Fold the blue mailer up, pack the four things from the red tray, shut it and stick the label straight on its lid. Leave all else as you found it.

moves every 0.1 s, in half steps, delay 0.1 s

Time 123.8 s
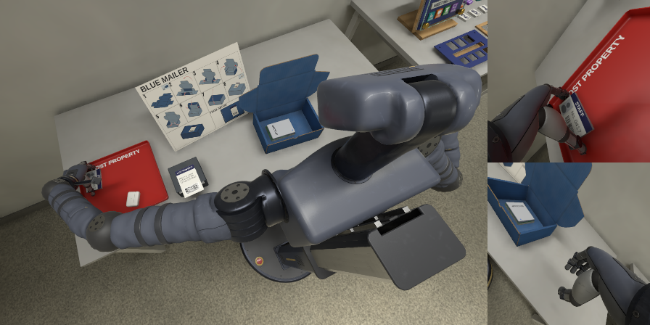C568 R619677383500600500431500572037t515520624i521573625m504573625r488574622l473576609e658673306 L338714317487599496530500404096t515509624i523398625m506396625r490460567l478461560e413638260

Lt500490500i500511500m500512500
Lt500499501i500500501m500499500
Lt500493502i500501501m500501500r500499498l501500498
Lt500487502i500503501m500502500r500500497
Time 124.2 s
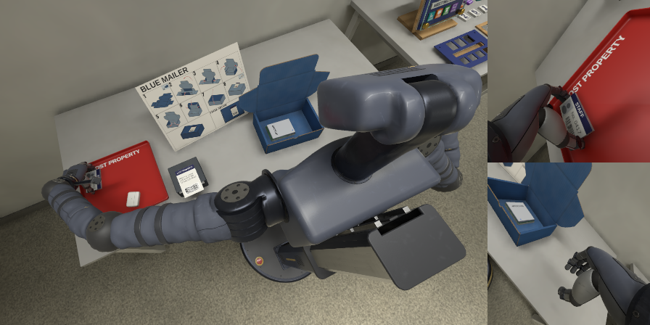C568 R619677382500600500431500572037t515520624i521573625m504573625r488574622l473576609e658673306 L338714317487599497530501404088t515506624i524403626m506403625r490460566l478461560e413638260

Li500505501m500504500r500500497l501500497
Li500507501m500506500r500500497
Lr500500497l501500497
Lr500500497
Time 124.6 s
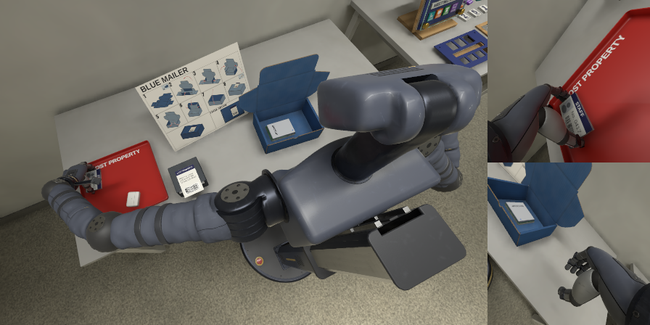C568 R619677383500600500431500572037t515520624i521573625m504573625r488574622l473576609e658673306 L338714317487599497530501404086t515503625i524402626m506402625r490460563l479461556e413638260

Lr500500497l500500498
Lt501489502r500499497l500500498
hold
Li499506501r500499498l500499498
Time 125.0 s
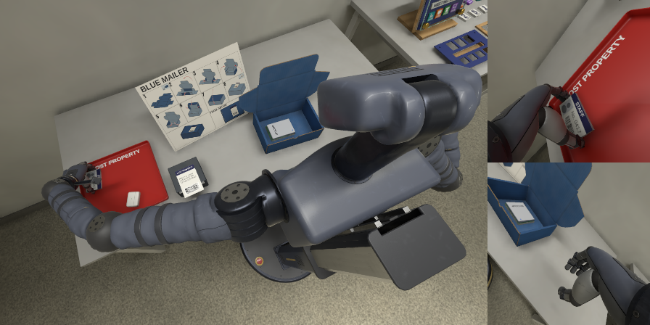C568 R619677382500600500431500572037t515520624i521573625m504573625r488574622l473576609e658673306 L338714317487599497530501404086t515504625i524403626m506403625r490460559l479460554e413638260

L500496500
L500484500
L500462500r500499499l500499499
L500440500
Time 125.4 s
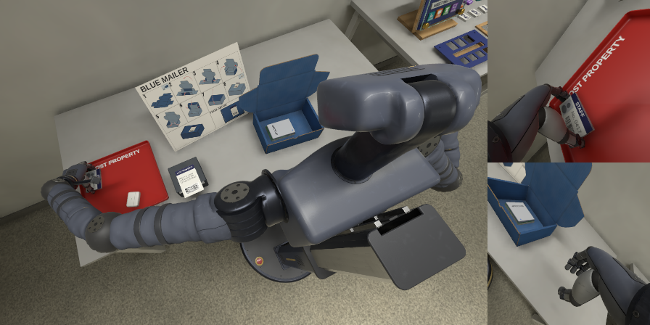C568 R619677383500600500431500572037t515520624i521573625m504573625r488574622l473576609e658673306 L338712317487599496529500404086t515504625i523403626m506403625r490459557l478459552e413636258

L500426500
L501426499i500506501r499499499
L500454500
L500484500
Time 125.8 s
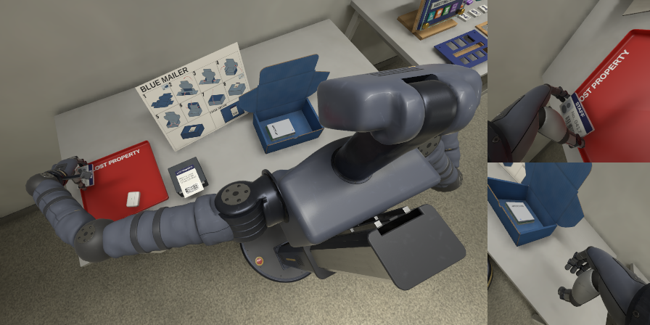C568 R619677383500600500431500572037t515520624i521573625m504573625r488574622l473576609e658673306 L338698317486599496530500405086t515504625i524403626m506403625r490458556l478459551e413630253

hold
hold
L538496508500506500500
L579492519500514500500
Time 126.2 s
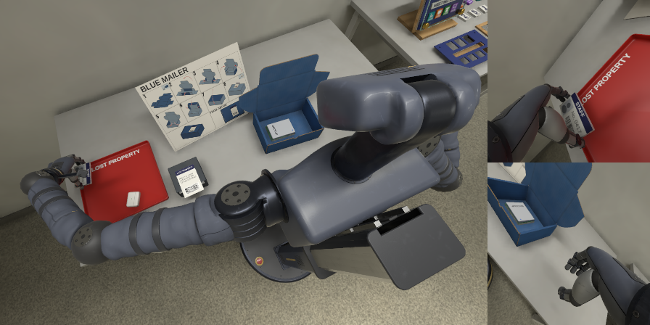C568 R619677383500600500431500572037t515520624i521573625m504573625r488574622l473576609e658673306 L338697317487599496529500404086t515504625i524403626m506403625r489458556l478459551e413629251

L606490524500518500500
L614490527500520500500
L617490530500522500500
L617490530499522499500
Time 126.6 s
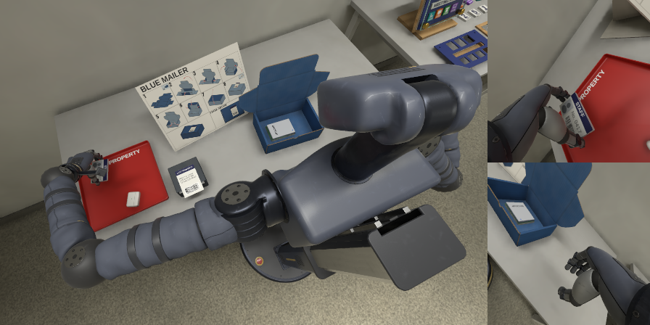C568 R619677382500600500431500572037t515520624i521573625m504573625r488574622l473576609e658673306 L360695322486599498516500401086t515504625i524403626m506403625r489458556l478459551e416621240

L617490530500522497500
L617490530501522499500
L618490528500522500500
L618490528499522499500
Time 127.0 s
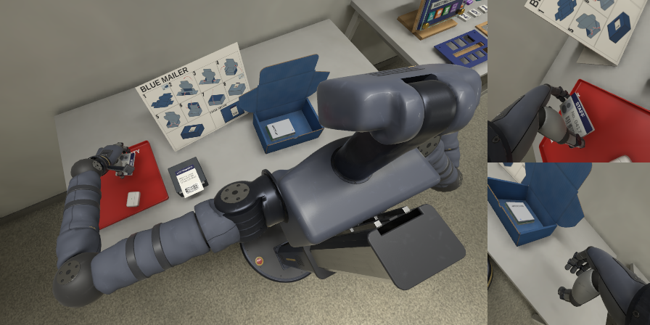C568 R619677383500600500431500572037t515520624i521573625m504573625r488574622l473576609e658673306 L385693328485599500500500400086t515504625i524403626m506403625r489458556l478459551e418617235

L617490530500520497500
L615490528501520499500
L615490528500522500500
L617490530499522499500
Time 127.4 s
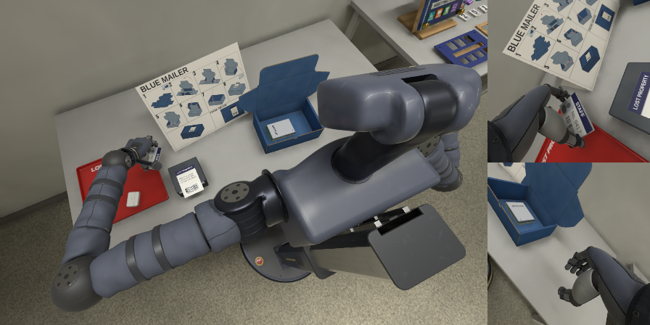C568 R619677383500600500431500572037t515520624i521573625m504573625r488574622l473576609e658673306 L410691334486599502485500401086t515504625i524403626m506403625r489458556l478459551e418617235

L617490530499522499500
L615490528501522499500
L615490528501522499500
L615490528500520500500e482534551
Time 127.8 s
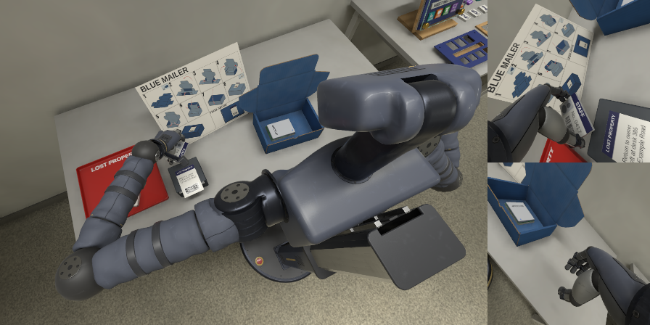C568 R619677383500600500431500572037t515520624i521573625m504573625r488574622l473576609e658673306 L435689340486599505469500405086t515504625i524403626m506403625r489458556l478459551e415623241

L617490530500520500500e483536566
L617490530499522499500e483538575
L615490528499522499500e487542585
L615490528501522499500
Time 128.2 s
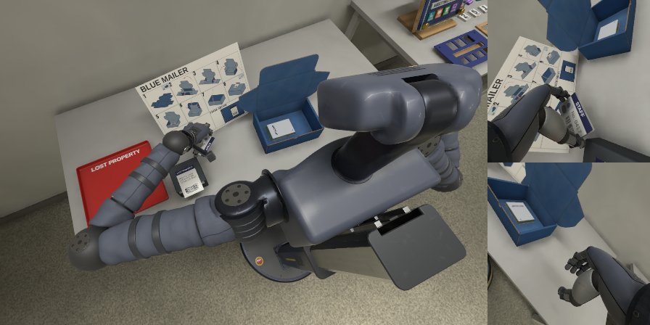C568 R619677383500600500431500572037t515520624i521573625m504573625r488574622l473576609e658673306 L460687346487599506455500411086t515504625i524403626m506403625r489458556l478459551e412631257

L615492531501522499500
L615492534500524500500
L612494539500528500500
L609496545500534500500e531532628
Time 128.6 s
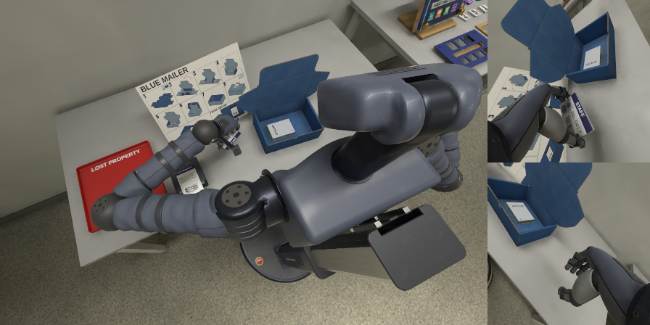C568 R619677382500600500431500572037t515520624i521573625m504573625r488574622l473576609e658673306 L485685353489599509440500420086t515504625i524403626m506403625r489458556l478459551e415642282

L609498551499536499500e540520628
L606498553501538499500e554518623
L606500553501538499500
L606500553501538499500
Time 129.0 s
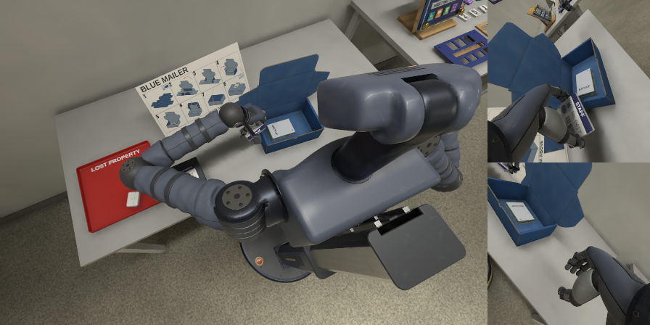C568 R619677383500600500431500572037t515520624i521573625m504573625r488574622l473576609e658673306 L508685364491599511421500439086t515503625i524403626m506403625r489458556l478459551e425646308

L606502553501538499500
L601514550501536499500
L580548540500528500500t499489501r500499499
L553580527500518500500
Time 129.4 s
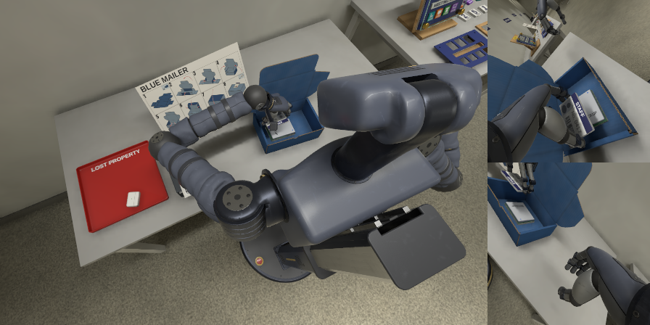C568 R619677383500600500431500572037t515520624i521573625m504573625r488574622l473576609e658673306 L532689376495599513407499464086t515503625i524403626m506403625r489458556l478459551e441649326

L522590512501510499500
L503582503
L497562500
L499544499
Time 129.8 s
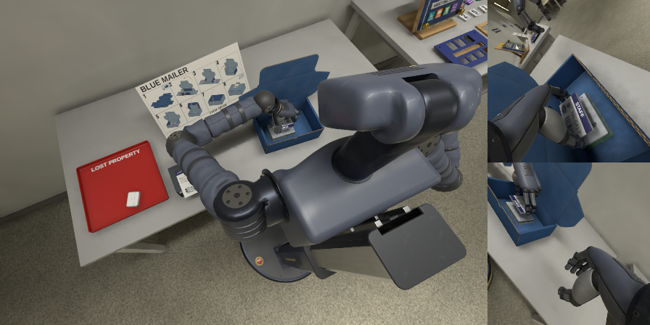C568 R619677383500600500431500572037t515520624i521573625m504573625r488574622l473576609e658673306 L535705377496599513405500469086t514503625i524403626m506403625r490457556l478459551e445657325

L501522499t501489502
hold
hold
hold
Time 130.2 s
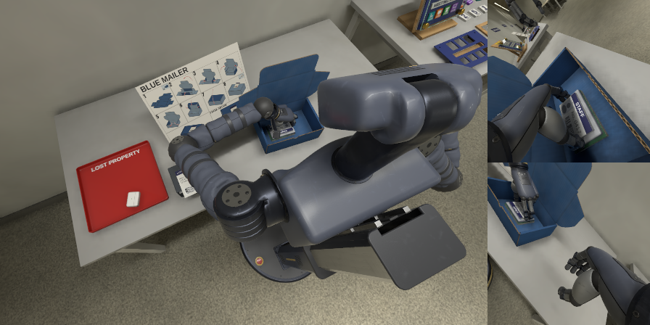C568 R619677383500600500431500572037t515520624i521573625m504573625r488574622l473576609e658673306 L535709377496599514405500468086t515504625i524403626m506403625r490457556l478459551e446659324

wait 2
Lt501495501i500503500m500503500
Lt500499500i500500501m500500501
Lt500501500i500498500m500498500
Lt500502500i500497500m500497500
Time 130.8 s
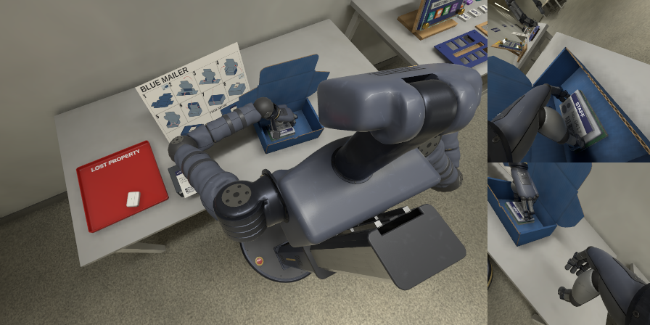C568 R619677383500600500431500572037t515520624i521573625m504573625r488574622l473576609e658673306 L535709377496599514405500468088t515505625i524402626m506402626r490457556l478459551e445659324

Lt500503500i500497500m500496500
Lt500503499
Li500498500
Lt500499500
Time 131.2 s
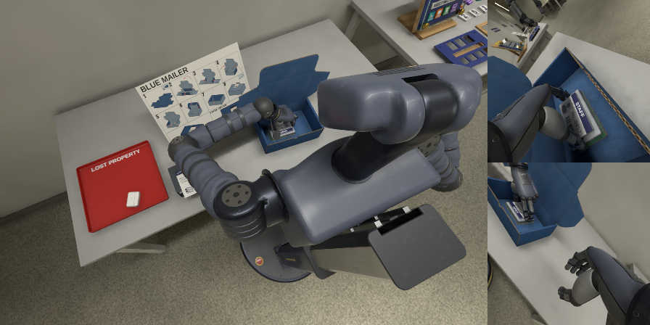C568 R619677383500600500431500572037t515520624i521573625m504573625r488574622l473576609e658673306 L535709377496599513405500468095t515508624i524398626m506398626r490457556l478459551e445659324

Lt500499500
L500498500
L500480500i500498499e497484508
L500450500
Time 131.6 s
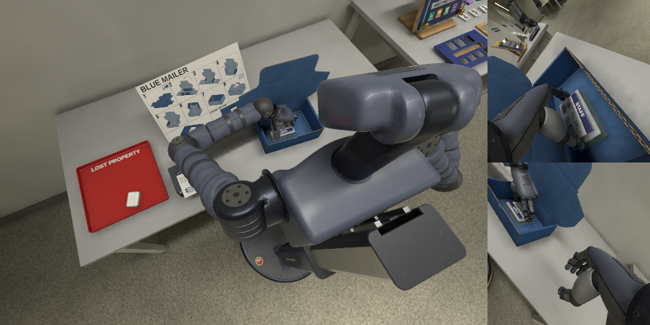C568 R619677383500600500431500572037t515520624i521573625m504573625r488574622l473576609e658673306 L535708377496599513405500468094t515507624i524399626m506398626r490457556l478459551e445658325

L492420497t500502500i500497499m500498500r500501502l500501502
L479398490497500500500r500502506l500501503
L451408478494502500500t500502500r500501505l501503504
L417442463493504498500t500501500r500501503l501501505
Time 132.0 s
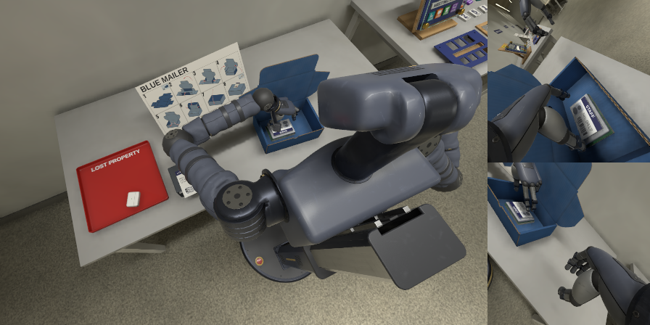C568 R619677383500600500431500572037t515520624i521573625m504573625r488574622l473576609e658673306 L532691376496599513405500468096t515509624i523398626m506396626r490459560l478460554e439648325

L392474454492504497500t500501500r500500502
L382490449490504496500r500500502l500499503
L382496446489506497500r500500502l500500502
L384498448490506498500r500500502e440474400
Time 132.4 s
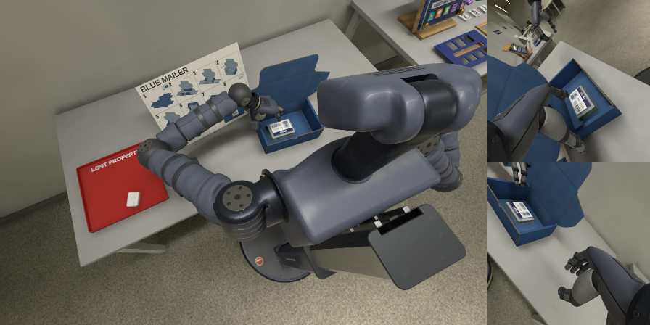C568 R619677383500600500431500572037t515520624i521573625m504573625r488574622l473576609e658673306 L509685366498600507404500471096t515510624i523398626m506396626r490459563l478460558e424644306

L384500448490506498500r500500502
L384506445490504498500r500500502l501500501
L384510442493504498500
L387514439497506500500r500501501
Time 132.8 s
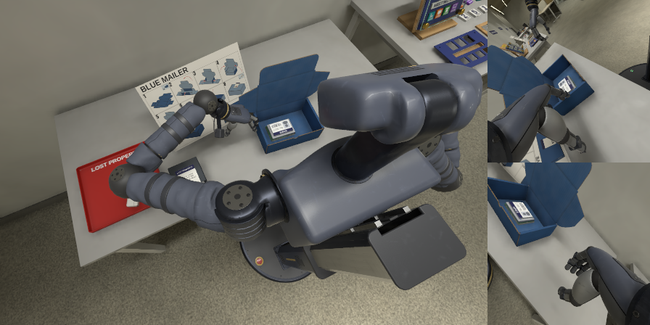C568 R619677383500600500431500572037t515520624i521573625m504573625r488574622l473576609e658673306 L485685354500600501403500475096t515510624i523398626m506396626r490459565l479461560e414639284

L388516438499506501500
L390518437499506501500
L391516438
L391518438499506501500
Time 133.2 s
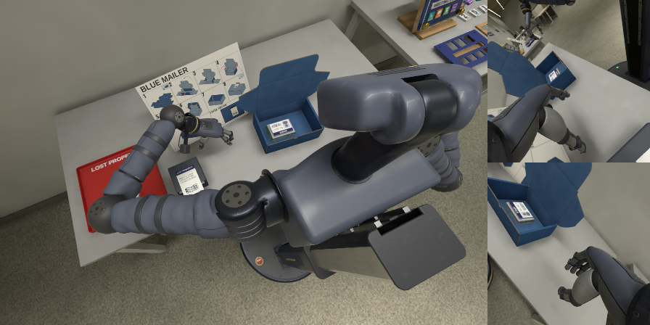C568 R619677383500600500431500572037t515520624i521573625m504573625r488574622l473576609e658673306 L461688341500600500402500479096t515510624i523398626m506396626r490460566l479461560e412634263

L390518437500506500500
L390518437500506500500
L391516438499506501500
L391516438499506501500
